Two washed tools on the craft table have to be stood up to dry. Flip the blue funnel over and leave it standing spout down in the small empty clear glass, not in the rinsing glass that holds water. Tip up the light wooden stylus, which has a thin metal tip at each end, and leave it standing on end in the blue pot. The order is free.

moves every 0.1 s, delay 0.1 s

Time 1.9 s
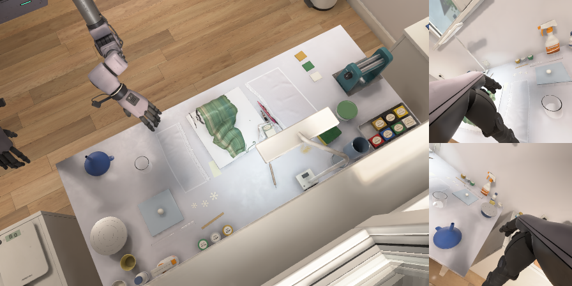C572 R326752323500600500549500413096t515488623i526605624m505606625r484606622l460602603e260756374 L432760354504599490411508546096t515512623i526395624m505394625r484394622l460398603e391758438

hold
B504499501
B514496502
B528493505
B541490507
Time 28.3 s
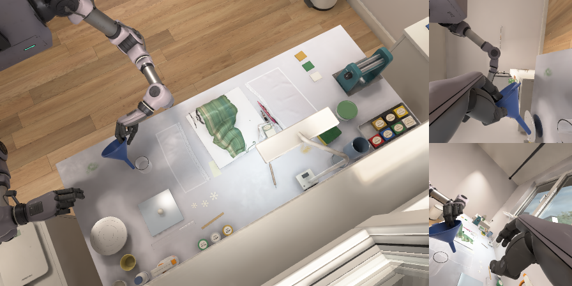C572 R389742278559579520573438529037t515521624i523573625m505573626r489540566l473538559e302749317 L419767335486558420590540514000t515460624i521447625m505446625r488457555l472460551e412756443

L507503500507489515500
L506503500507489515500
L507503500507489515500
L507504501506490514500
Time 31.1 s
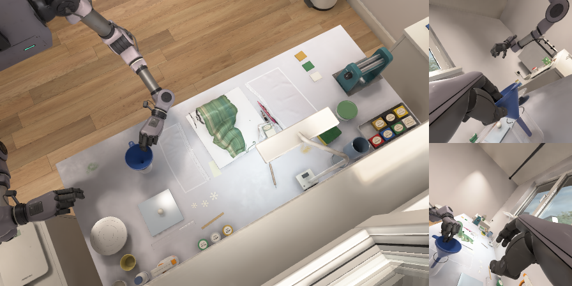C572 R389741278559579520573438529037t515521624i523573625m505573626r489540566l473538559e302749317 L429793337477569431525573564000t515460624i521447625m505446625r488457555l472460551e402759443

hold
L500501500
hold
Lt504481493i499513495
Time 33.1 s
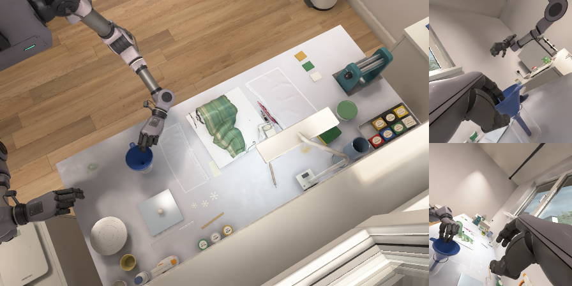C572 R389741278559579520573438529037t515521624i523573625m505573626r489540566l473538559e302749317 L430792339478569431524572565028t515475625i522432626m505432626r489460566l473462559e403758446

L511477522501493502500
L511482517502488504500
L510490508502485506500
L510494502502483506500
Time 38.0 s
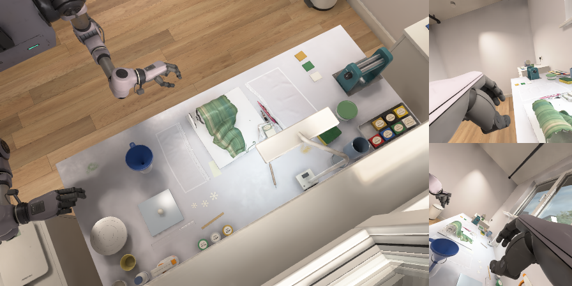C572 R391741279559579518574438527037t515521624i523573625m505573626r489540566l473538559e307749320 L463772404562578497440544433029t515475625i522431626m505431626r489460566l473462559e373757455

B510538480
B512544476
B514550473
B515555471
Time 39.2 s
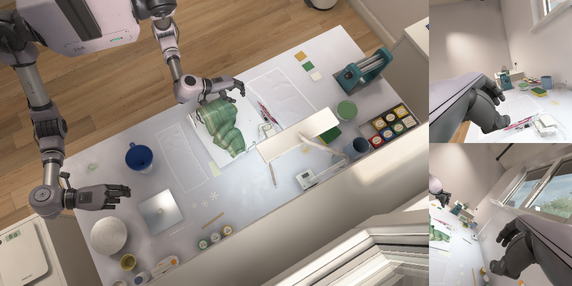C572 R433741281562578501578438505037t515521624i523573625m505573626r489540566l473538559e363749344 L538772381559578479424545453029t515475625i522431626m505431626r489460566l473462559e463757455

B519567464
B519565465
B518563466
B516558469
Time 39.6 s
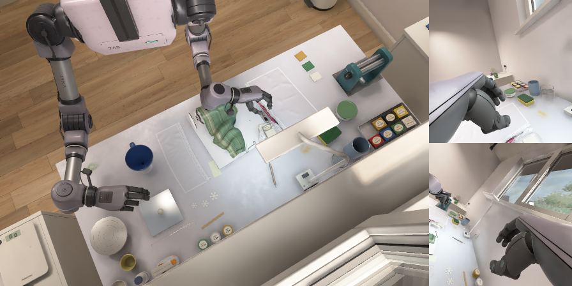C572 R448741278562578495578438497037t515521624i523573625m505573626r489540566l473538559e384749349 L563772367556578473420545461029t515475625i522431626m505431626r489460566l473462559e495757449

B515556471
B514551474
B513544477
B511538479
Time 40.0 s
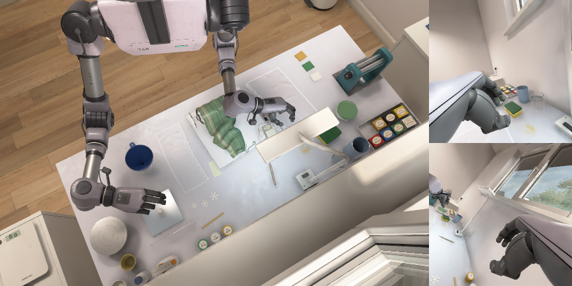C572 R460741276561578490578438491037t515521624i523573625m505573626r489540566l473538559e402749351 L581772355554578469417545467029t515475625i522431626m505431626r489460566l473462559e520757441

B509532483
B506525487
B505518490
B503511494
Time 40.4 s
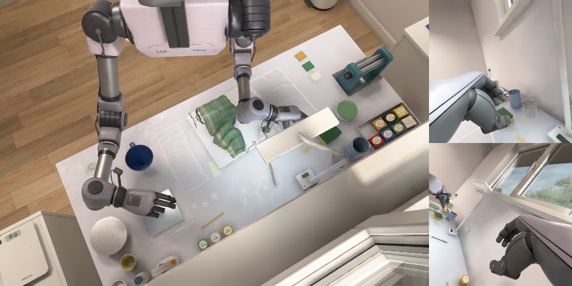C572 R465741274561578487578438488037t515521624i523573625m505573626r489540566l473538559e411749351 L589772349553578467415545471029t515475625i522431626m505431626r489460566l473462559e533757437

hold
hold
hold
hold
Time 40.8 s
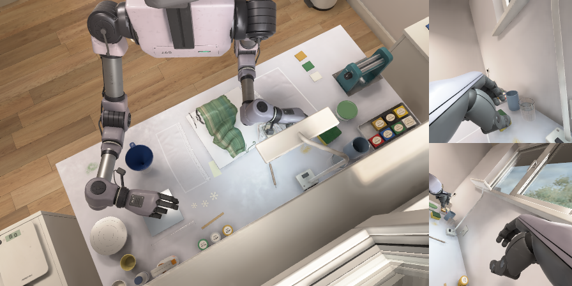C572 R466741274560579487578438487037t515521624i523573625m505573626r489540566l473538559e412749351 L590772348552578466415544471029t515475625i522431626m505431626r489460566l473462559e534757436

hold
hold
Lt500505501i500494501m500504497
Lt500516502i502482502m500518484
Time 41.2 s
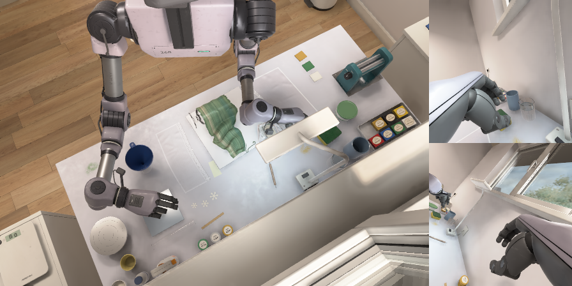C572 R466741274561579487578438487037t515521624i523573625m505573626r489540566l473538559e412749351 L590772347552578466415544471030t515476625i523430626m505432625r489460566l473462559e534757436

Lt500528500i503471500m500523468
Lt501528498i503472498m500518459
Lt501522497m500508470
Lm500500484
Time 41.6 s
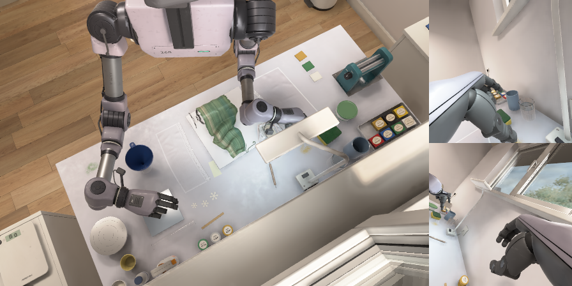C572 R466741274561579487578438487037t515521624i523573625m505573626r489540566l473538559e412749351 L590772347552578466415544471068t515510624i526396625m505457580r489460566l473462559e534757436

Lt500505499m500500492
hold
Lt500499501i500502501
L499501499t500495501i500505501
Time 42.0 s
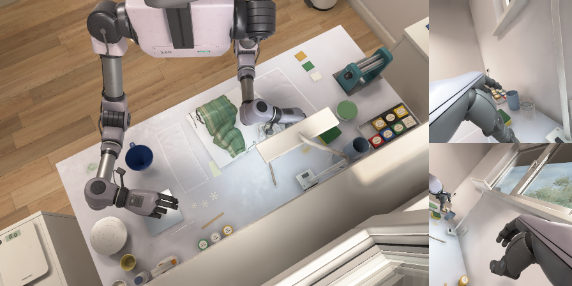C572 R466741274561579487578438487037t515521624i523573625m505573626r489540566l473538559e412749351 L590772347552578466415544471070t515512623i526396625m505456574r489460566l473462559e534757436

L499503499500500501500
L498506498500499503500t499495501i499505500
L496509497500499504500t500494501i500503501
L494512495499499505500t500487502i499510502m500500498r500500498l500500499
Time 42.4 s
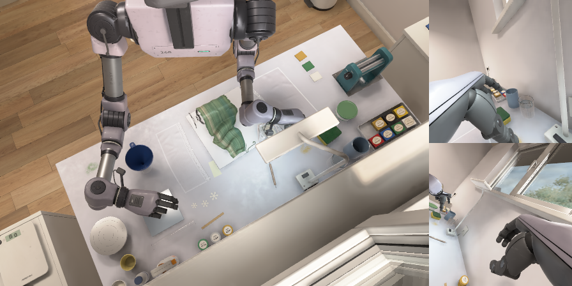C572 R466741273561579487578438487037t515521624i523573625m505573626r489540566l473538559e412749351 L589775346549580467414541470059t515504625i525403626m505456574r489460566l473462559e533757435

L493514494499499506500t500497500i500502500m500500501r500500501l500500501
L493516493499498507500t500498499m500500501r500500501
L491517493499498507500t500500499i500499499m500500501
L490517492500498508500t500497499
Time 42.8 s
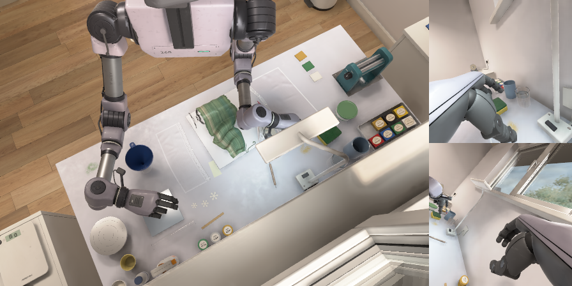C572 R466741274561579487578438487037t515521624i523573625m505573626r489540566l473538559e412749351 L585782343542584467411531467052t515499624i525406626m505456574r489460566l473462560e529758431

L490518493500499508500t500495497i500504499
L490517493499499507500t500495496i500507496
L490517493499498507500t500495499i500502500l500500499
L489517492500498508500t500488496i499510501m500500497r500500498l500500498
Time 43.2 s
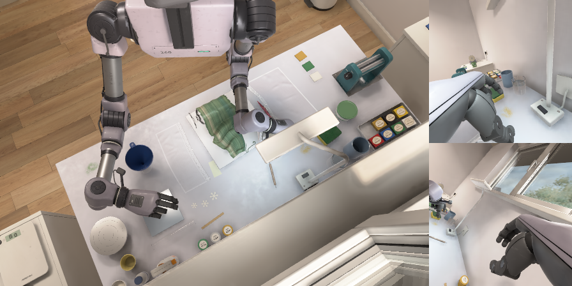C572 R466741274560579487578438487037t515521624i523573625m505573626r489540566l473538559e412749351 L581789341534588467409522465044t515493621i524412624m505456574r489460566l473462560e526759427

L489517492500498508500t500498496i500503496m500500499r500501500l500501500
L489516493499498507500t500499493i500503493m500500501r500500501l500500501
L489517494499499507500t500502494i500500491r500500501l500500501
L488517493500499508500t500498494i500502493m500500501
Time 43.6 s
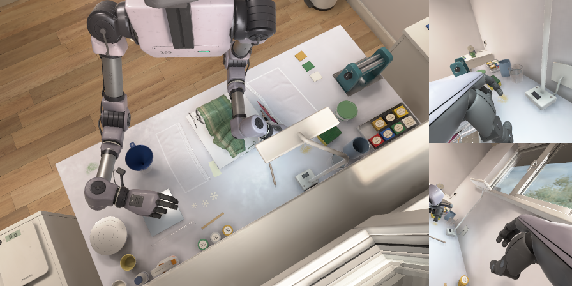C572 R466741274560579487578438487037t515521624i523573625m505573626r489540566l473538559e412749351 L575798337524591467408511463036t516488614i524417617m505456574r489460566l473462560e523760424

L488516493500498508500t500496493i500504493
L488515493500498507500t500496495i500505494
L488516493500498507500t500496497i500505496
L488515493500499507500t500495499i500505498
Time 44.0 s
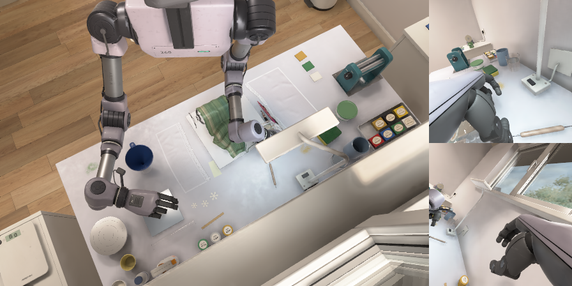C572 R466741274560579487578438487037t515521624i523573625m505573626r489540566l473538559e412749351 L570804334516593467408502460029t516484608i524423610m505456574r489460566l473462560e521761419

L489513494499499506500t500495500i500504499
L491510496499499505500t500494500i500505500
L494508497500499504500i500505500
L496505497500499503500i500505500
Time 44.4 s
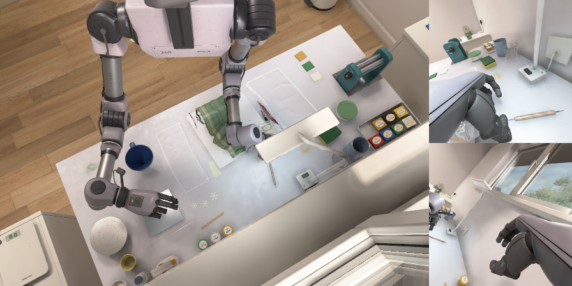C572 R466741274560579487578438487037t515521624i523573625m505573626r489540566l473538559e412749351 L566808332510594467409495459020t516477608i523429610m505456574r489460566l473462560e520761417

L497503498i500505500
Lt500499500
Lt500498500
Lt500501500i500502500
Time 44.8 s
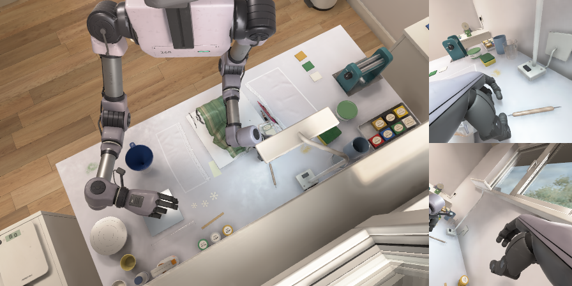C572 R466741274561579487578438487037t515521624i523573625m505573626r489540566l473538559e412749351 L565809332509594466409494458015t516475608i523434610m505456574r489460566l473462560e519761416

Lt500497499i500504498m500500498r500500498l500500498
L500501500t500499500i500501500m500500499r500500499l500500499
L501504498t500496500m500500501r500500501l500500501
L501509494t500499500i500502500m500500501r500500501l500500501
L502516489501501501500i500500501
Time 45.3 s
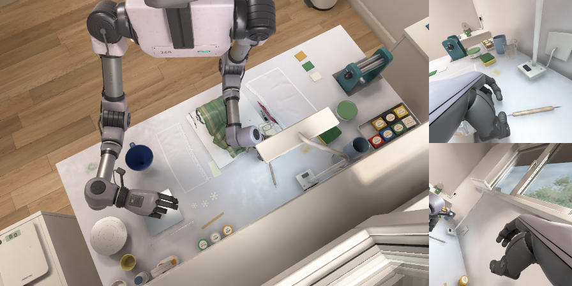C572 R466741274561579487578438487037t515521624i523573625m505573626r489540566l473538559e412749351 L565811331509594467409494458012t516473608i522435609m505457574r489460566l473462559e520761415

L502521487t500499500i500501500
L503522488i500499500
L502519492i500499500
L501515495
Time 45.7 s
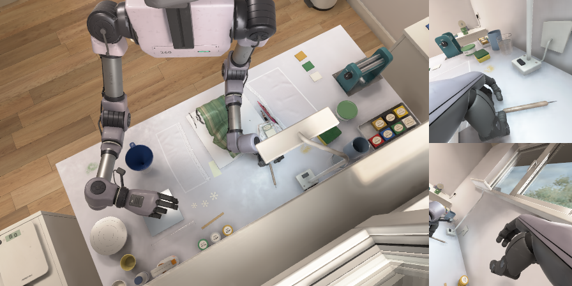C572 R466741273560579487578438487037t515521624i523573625m505573626r489540566l473538559e412749351 L567820326508594467409493459010t516472608i522436609m505456574r489460566l473462560e524763410

L500511498
L500507499
L500504499
hold
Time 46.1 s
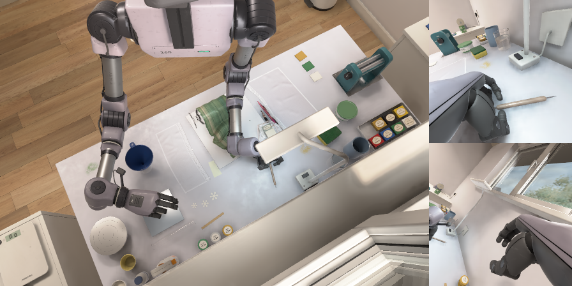C572 R466741274561579487578438487037t515521624i523573625m505573626r489540566l473538559e412749351 L567823325508594467409493459010t516472608i522436609m505456574r489460566l473462560e524763409

Lt499500501
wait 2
Li500499501
Lt500499501i500501501
Lt500496501i500504501
hold
L499502501i500505500
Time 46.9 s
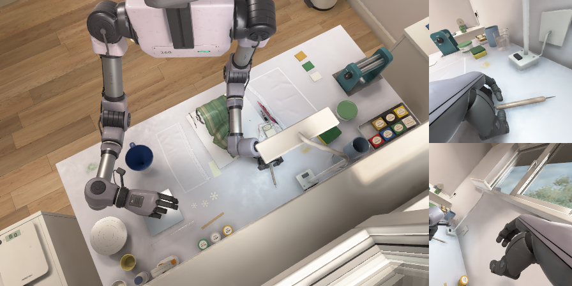C572 R466741273561579487578438487037t515521624i523573625m505573626r489540566l473538559e412749351 L567823325508594467409493459005t516468608i522439609m505456574r489460566l473462560e524763409

Lt500498500i500505500
Lt499498500i499505500
Lt499498500i499505500
Lt499497500i499505500
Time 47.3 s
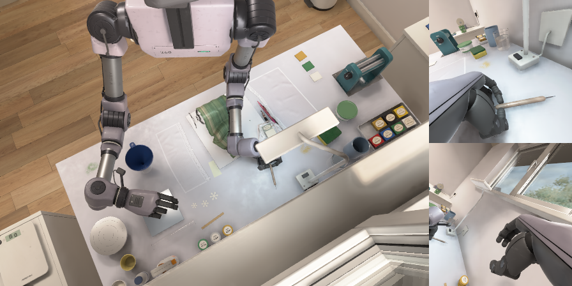C572 R466741273561579487578438487037t515521624i523573625m505573626r489540566l473538559e412749351 L567823325508594467409493459000t516466608i522445610m505456574r489460566l473462560e524763409

Lt500500499i500501499
Lt500498499i500502498m500500498r500500498l500500498
Lt501496498i500504497m500500497r500500497
Lm500500497r500500497l500500497
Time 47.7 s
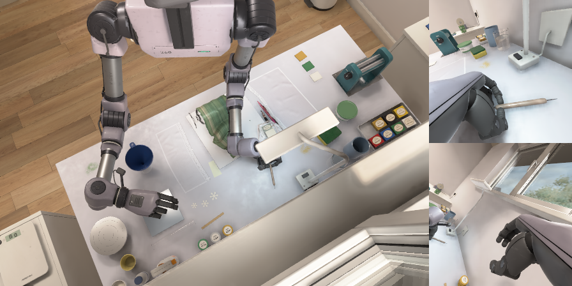C572 R466741273561579487578438487037t515521624i523573625m505573626r489540566l473538559e412749351 L567823325508594467409493459000t516466607i522446609m505456572r489460564l473462558e524763409

Lt501495499m500500497r500500497
L500499501i500504498m500500497r500500497l500500498
L500497501t500495499m500500497r500500497l500500498
L500494500m500500497r500500497l500500498
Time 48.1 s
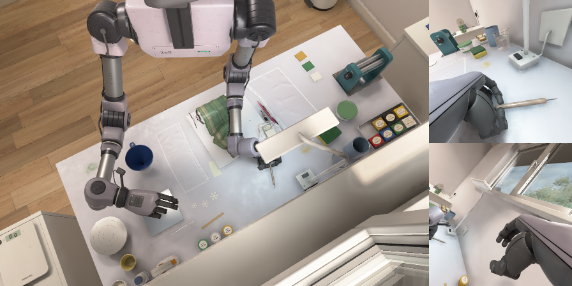C572 R466741274561579487578438487037t515521624i523573625m505573626r489540566l473538559e412749351 L567823325508594467409493459000t516465608i521446609m505456569r489460561l473462555e524763409

L500490500t501497499i500502499m500500497r500499497l500500498
L500484500t501498500i500502500r500499499l500499498
L500481500r500499500l500499499
L500483500t501498499m500500501r500499501l500499500
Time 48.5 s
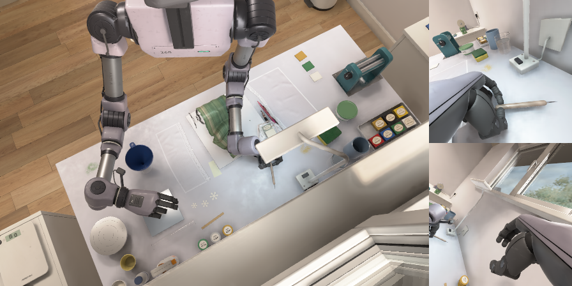C572 R466741274561579487578438487037t515521624i523573625m505573626r489540566l473538559e412749351 L567816325507594467409493459000t515465608i521446610m505456566r488459559l473461553e523762410

L500489500t501497499i500503499r500500501l500500501
L500494500
hold
hold
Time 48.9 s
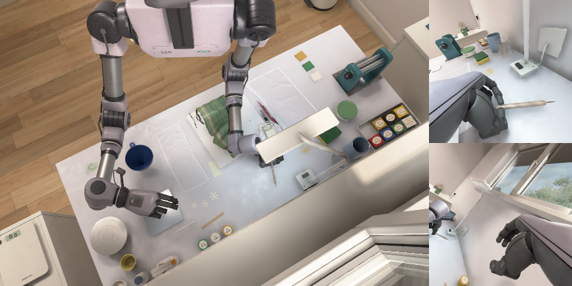C572 R466741274561579487578438487037t515521624i523573625m505573626r489540566l473538559e412749351 L567813325508594467409493459000t516465609i521446610m505456567r488459559l473462554e523762410

hold
L500492500
L502484501500501499500
L513481506502505495500
L525483512505510492500
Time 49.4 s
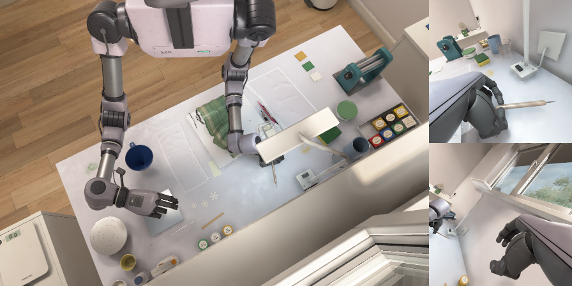C572 R466741273561579487578438487037t515521624i523573625m505573626r489540566l473538559e412749351 L567809325508594467408494460000t516465609i521446610m505456567r488459559l473462554e523762411

L532486516508512490500
L535487517509512489500t501496498m500500501r500500501
L537487516509512489500i500504498
L539485516510512490500t501495498m500500499r500499499l500499499
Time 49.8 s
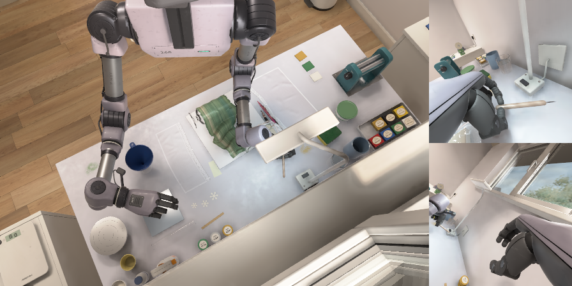C572 R466741274561579487578438487037t515521624i523573625m505573626r489540566l473538559e412749351 L581803332517596476403512477000t516465608i521446610m505456567r488459560l473462554e536762419

L540483517511512490500
L539481515511511490500m500499498
L538480513512511490500t501494497i500505497m500499498r500500498l500500499
L538479511513511491500m500499498
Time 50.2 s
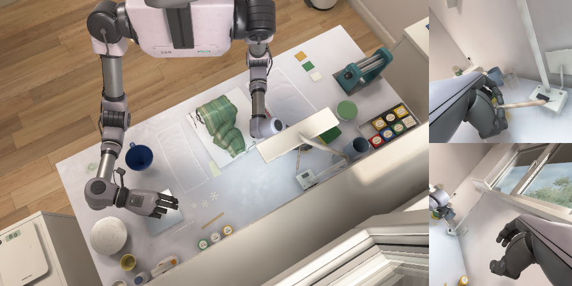C572 R466741274561579487578438487037t515521624i523573625m505573626r489540566l473538559e412749351 L599795340528595488404528498000t516465608i521446610m505456566r488458559l472461553e555757427

L536480510513510492500t501493497i499506497m500500498r500499498l500499498
L534479508513510492500t501494497i500505497m500500498
L532479506513510492500t501495498i500504498
L530481504513510492500m500500501
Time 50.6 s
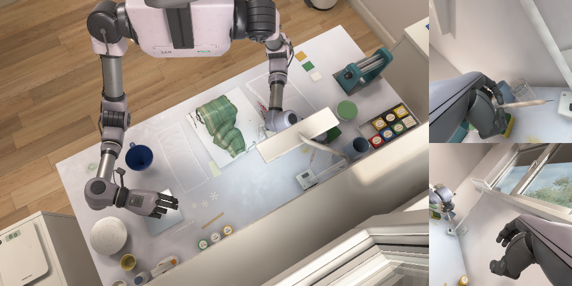C572 R466741274561579487578438487037t515521624i523573625m505573626r489540566l473538559e412749351 L614786344538592501409537519000t515465608i521447610m505455563r488457556l472460551e575748431

L529482503514510492500t501496498i500503498r500501501l500501501
L528482502515509492500i500503499m500501502r500501502l500501502
L527483501515509492500m500501502
L527484500515509492500m500500502r500501502l500501502
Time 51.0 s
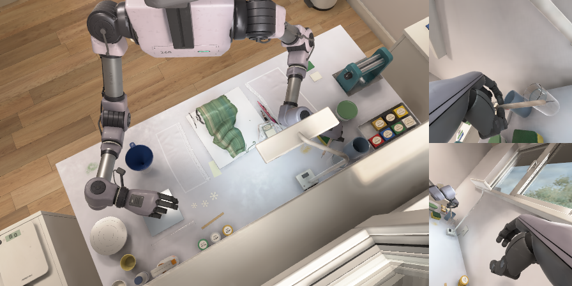C572 R466741273561579487578438487037t515521624i523573625m505573626r489540566l473538559e412749351 L629777346551585515419541543000t515465608i521446610m505456565r488458558l472461553e591736431

L528486499514508492500t501497498i500503498m500500502
L529487497514508492500
L529489497514508492500r500500501l500500501
L531490497515508492500
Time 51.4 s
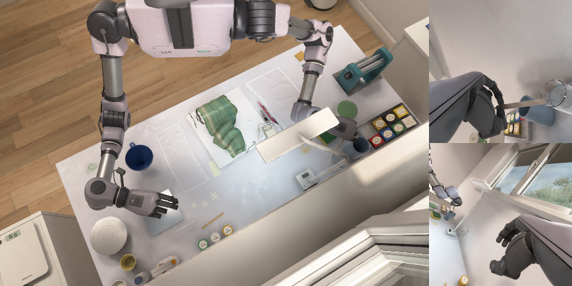C572 R466741274561579487578438487037t515521624i523573625m505573626r489540566l473538559e412749351 L640772346562575524429539559000t515465608i521446610m505456567r488459559l473461554e603724428

L532492497514508491500t501496498
L535494498514508491500t501496499
L536496500514508492500
L536497501514507492500l500500499
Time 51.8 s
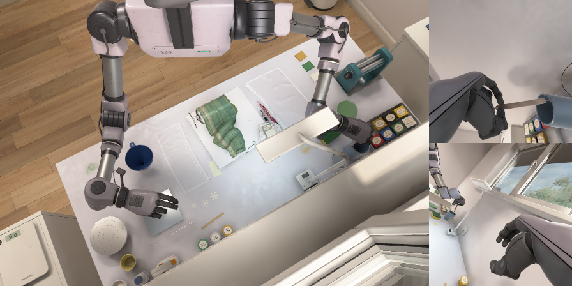C572 R466741274561579487578438487037t515521624i523573625m505573626r489540566l473538559e412749351 L655768345573560531441533574000t516465608i521446610m505456567r488459560l473461555e611713423

L529498501510505493500
L518500501507504496500t501496498i499504498m500500499r500500499
L509500500
L503500500501501499500t501497499i500503499
